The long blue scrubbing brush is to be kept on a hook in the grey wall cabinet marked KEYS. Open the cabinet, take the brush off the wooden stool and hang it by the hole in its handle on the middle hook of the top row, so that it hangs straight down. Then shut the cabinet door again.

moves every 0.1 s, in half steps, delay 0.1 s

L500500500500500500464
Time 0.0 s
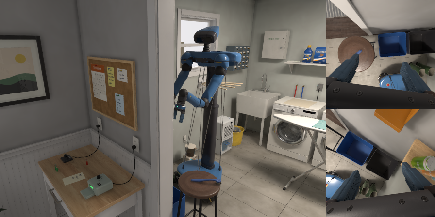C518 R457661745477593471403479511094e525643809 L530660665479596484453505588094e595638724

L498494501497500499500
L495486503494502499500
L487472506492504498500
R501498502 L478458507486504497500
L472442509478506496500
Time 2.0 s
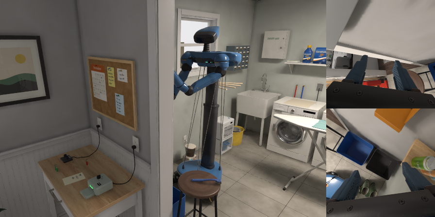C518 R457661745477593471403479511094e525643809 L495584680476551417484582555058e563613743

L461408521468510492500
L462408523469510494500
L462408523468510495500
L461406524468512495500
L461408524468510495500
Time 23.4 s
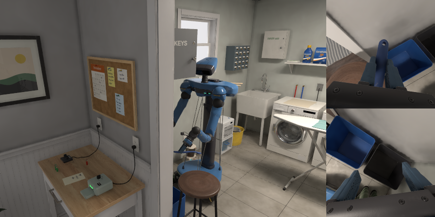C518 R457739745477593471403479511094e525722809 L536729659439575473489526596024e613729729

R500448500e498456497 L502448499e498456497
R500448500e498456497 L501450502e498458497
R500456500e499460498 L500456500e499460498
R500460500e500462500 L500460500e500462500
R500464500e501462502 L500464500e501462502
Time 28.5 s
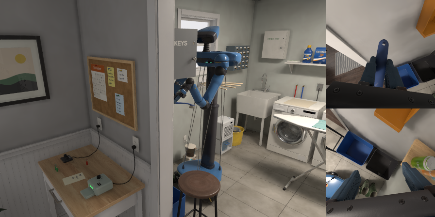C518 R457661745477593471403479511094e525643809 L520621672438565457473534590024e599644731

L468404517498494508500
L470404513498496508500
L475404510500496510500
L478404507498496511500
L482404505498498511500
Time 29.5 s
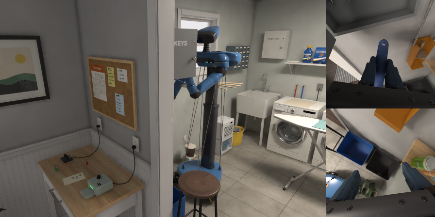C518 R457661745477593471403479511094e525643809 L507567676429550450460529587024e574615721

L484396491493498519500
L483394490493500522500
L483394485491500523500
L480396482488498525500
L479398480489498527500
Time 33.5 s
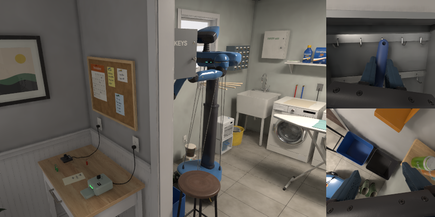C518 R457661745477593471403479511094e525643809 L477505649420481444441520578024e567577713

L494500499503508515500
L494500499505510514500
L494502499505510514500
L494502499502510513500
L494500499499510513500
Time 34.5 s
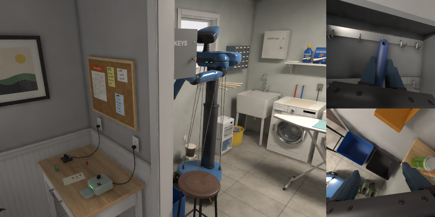C518 R457661745477593471403479511094e525643809 L473506647418462458451509587024e569581710

L496500498493486507500
L496500501496488505500
L498500501498492504500
hold
hold
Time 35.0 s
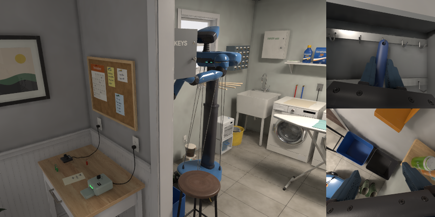C518 R457661745477593471403479511094e525643809 L473506647424456453443512581024e568582712

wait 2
L499498503
hold
L499498503502498499522
hold
L501500502501500502500
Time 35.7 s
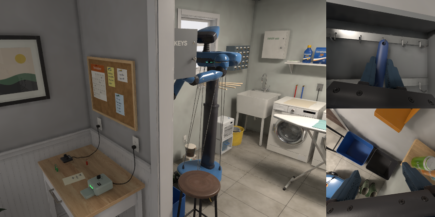C518 R457661745477593471403479511094e525643809 L473506647424456452442512581024e568582712

L500500500
hold
hold
hold
hold
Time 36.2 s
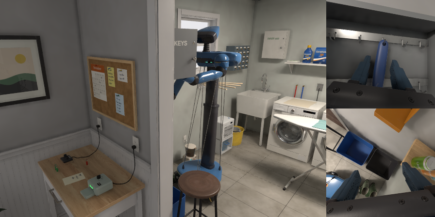C518 R457661745477593471403479511094e525643809 L473506647424456452442512581046e568582712

L507502503
L513506508
L526512516
L541520528
L552524542497500499512
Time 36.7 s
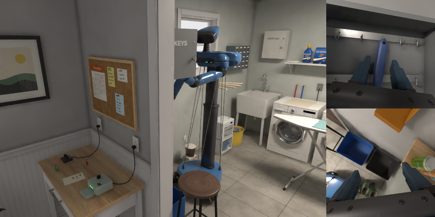C518 R457661745477593471403479511094e525643809 L477509649424456452442512581046e568587713

L560524553494498499500
L567518563490498500500
L570514571487498499500
L570510576486498497500
L572506577488498496500
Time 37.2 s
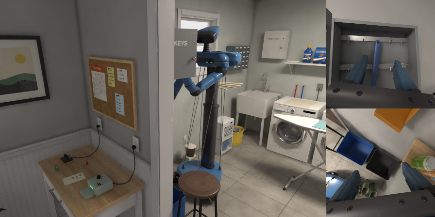C518 R457661745477593471403479511094e525643809 L495515666425453454441518578058e573608717

L573504576488502496500
L575502575487504495500
L574500573484506494500
L572498574483510492500
L570496571479512490500
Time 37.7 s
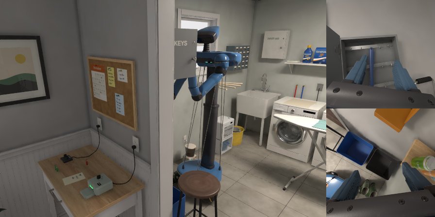C518 R457661745477593471403479511094e525643809 L515516686421451463444531577058e578621721

L564494566475514488500
L556496558474516486500
L552496552471516486500
L548498542470516484500
L544500533470516484500
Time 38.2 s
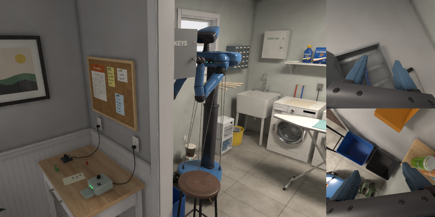C518 R457661745477593471403479511094e525643809 L532515702412455485459555573058e585622714

L546504525469514487500
L550506520469512487500
L556510511469512487500
L562514502469510487500
L568520490471508486500
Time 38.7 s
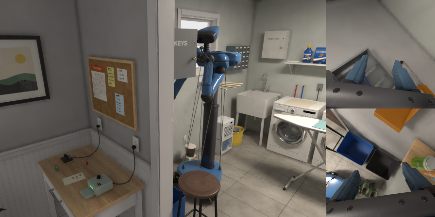C518 R457661745477593471403479511094e525643809 L546517707406466507476578557058e596618701

L573524480471508486500
L577524467472506487500
L580524458476502490500
L575524447480500492500
L568524437481500493500
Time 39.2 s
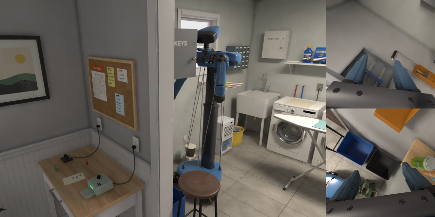C518 R457661745477593471403479511094e525643809 L567524699404480518487592536058e621616689

L557524427482502495500
L544522419484502494500
R500500500 L528520416484504494500
L509518414481508493500
L491516419481514493500
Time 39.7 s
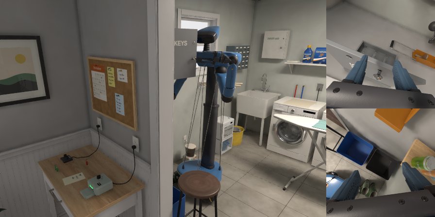C518 R457661745477593471403479511094e525643809 L579531675404490525494598518058e637613685

L475514428481520493500
L461510442481522496500
L450506462483522497500
L446504484486518497500
L446502503489512498500
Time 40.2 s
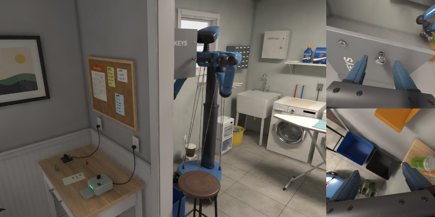C518 R457661745477593471403479511094e525643809 L570534661410497543499600504058e630602681

L451500514494506499500
L461498517
L475498512500500500460
L487498509500500500460
L495500503500500500460
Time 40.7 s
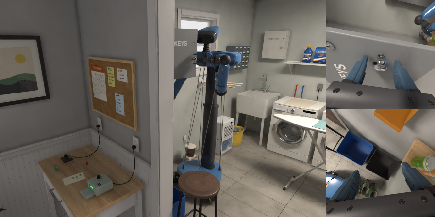C518 R457661745477593471403479511094e525643809 L559534664412500548500600500058e622599681

L498500501
L500500500500500500460
L501498502500500500463
hold
hold
hold
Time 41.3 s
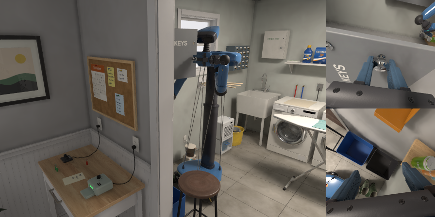C518 R457661745477593471403479511094e525643809 L559534664412500548500600500033e621599682

L494500509500496500500
L488500518500490500500
L477500530500482500500
L465500541500476500500
L453500549500470500500
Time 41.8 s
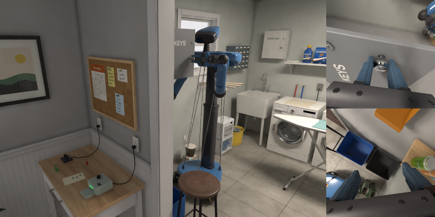C518 R457661745477593471403479511094e525643809 L555534669407500538500600500033e619603683

L444500553500468500500
L440500550500468500500
L437500545500468500500
L434500542498468501500
L431500537498468501500
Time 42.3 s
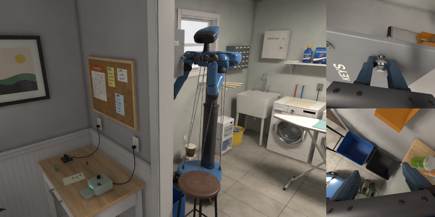C518 R457661745477593471403479511094e525643809 L539534683400500504500600500033e606612692

L429500531500468500500
L429500527500468500500
L427498520500468500500
L426498516500468500500
L425498510500468500500
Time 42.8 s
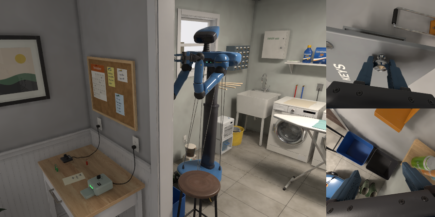C518 R457661745477593471403479511094e525643809 L519534691405500470500600500033e582613710

L424498506500468500500
L424498498500468500500
L426498494500468500500
L427498489500468500500
L428498483500468500500
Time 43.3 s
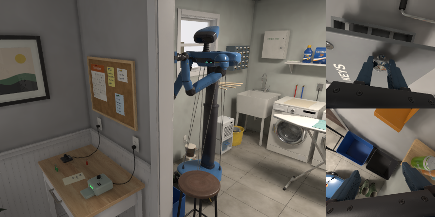C518 R457661745477593471403479511094e525643809 L498534691420500440500600500033e565611733

L428498476500468500500
L430498472500468500500
L434498470500468500500
L439498467500470500500
L449498467500474500500
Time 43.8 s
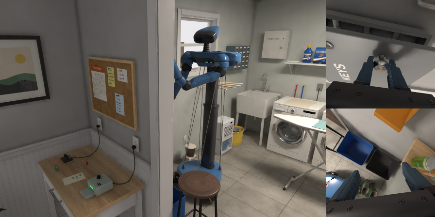C518 R457661745477593471403479511094e525643809 L476534684447500415500600500033e555597745

L458498470500480500500
L469498475500484500500
L478498481500488500500
L488498489500494500500
L496498493502498499500
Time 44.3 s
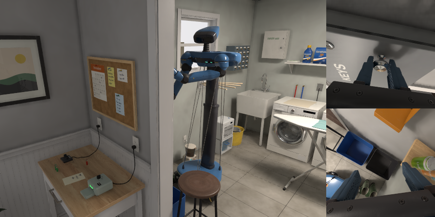C518 R457661744477593471403479511094e525643809 L468534678461499408500600499033e552585746

L498498497
hold
hold
L498498497500500500523
hold
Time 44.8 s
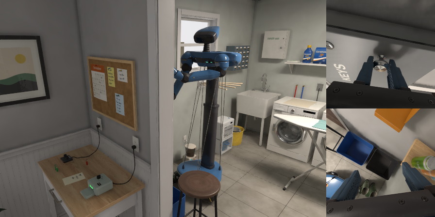C518 R457661745477593471403479511094e525643809 L468534678462500408500600500033e552583746

hold
hold
hold
hold
L503502501
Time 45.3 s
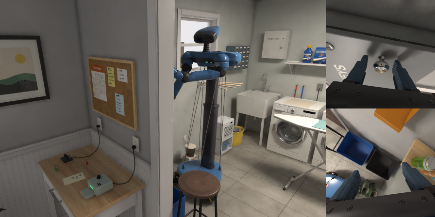C518 R457661745477593471403479511094e525643809 L467534678462500408500600500056e552582746

L507500507
L510498518
L514498532
L518500548
L524500561
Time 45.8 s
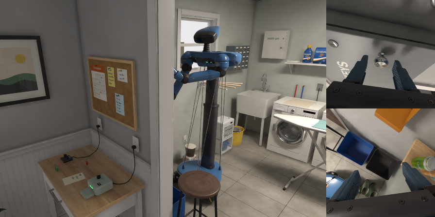C518 R457661745477593471403479511094e525643809 L470534683461500408500600500056e552585748

L527500569
L525500563
L522500550
L516498535
L511500519
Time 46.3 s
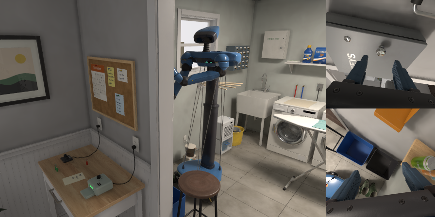C518 R457661745477593471403479511094e525643809 L476534699461500408500600500056e552593757

L504500509
hold
hold
hold
L503498501
hold
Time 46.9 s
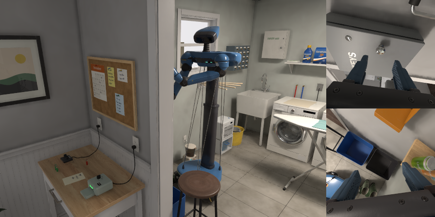C518 R457661745477593471403479511094e525643809 L477534701462500408500600500056e552594759

hold
hold
hold
hold
hold
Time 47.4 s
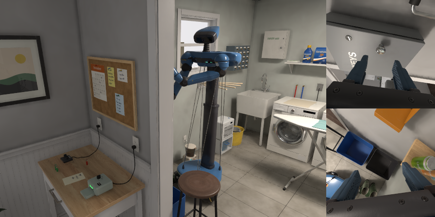C518 R457661745477593471403479511094e525643809 L477534701462500408500600500056e552594759

hold
hold
hold
hold
hold
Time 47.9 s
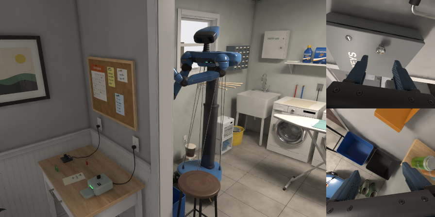C518 R457661745477593471403479511094e525643809 L477534701462500408500600500056e552594759

done
